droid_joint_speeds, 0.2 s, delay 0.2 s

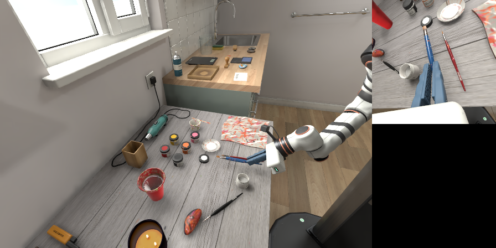R joints -51 11 116 -47 -36 -91, 265 -321 799, 63 -43 -65, -66 -73 -16, 7. Torso joints 794. Camera 632 22 1345, -25 -76 -60, -92 38 -9

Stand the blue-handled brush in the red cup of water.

[0.55, -0.04, 0.23, 0.56, -0.52, 0.23, 1.00, 0.000]
